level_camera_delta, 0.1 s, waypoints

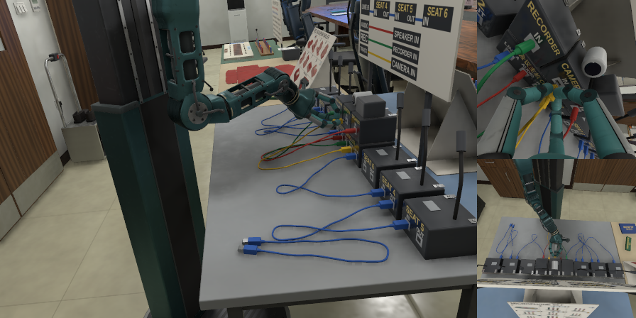R 258 393 1063, 87 50 0, 25 -43 -87, 5, tips 0 -15 151, 2 1 146, -13 7 152. Base. Camera 508, -4 43 90, 99 10 0

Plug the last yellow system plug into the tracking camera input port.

R504500500500500505495t498522487i498499499m524478478 B500500501
